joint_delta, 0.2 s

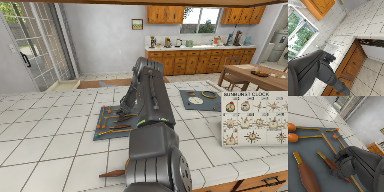R joints -29 117 -38 87 27 -8 127, 357 -678 23, 0 0 -100, 67 -75 0, 18, tips 13 25 104, 20 55 105, 5 55 105, -8 33 49, -17 32 46. L joints -2 119 25 105 108 -68 27, 466 359 389, 0 0 -100, -100 0 0, 81, tips 13 10 103, 18 -89 104, 3 -90 105, -11 -90 102, -24 -88 86. Torso joints 797. Base. Head -77 30. Camera 72 -89 572, 19 -84 -50, -98 -22 0

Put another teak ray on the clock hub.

R545553448525514533504485t502517494i499492498m500492497r500500499l501500500 L501499500500500500500500 B500500500 E501500
